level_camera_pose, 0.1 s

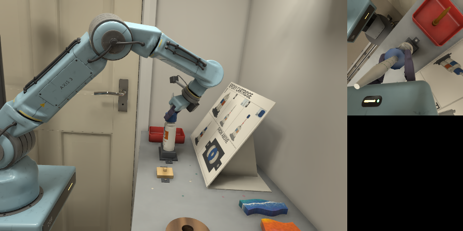R 20 221 837, -51 81 29, 49 0 87, 38. Camera 1222, 2 26 97, 100 -9 0
R505555459449581529549500587038

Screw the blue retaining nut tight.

R506555458463581545578501563000
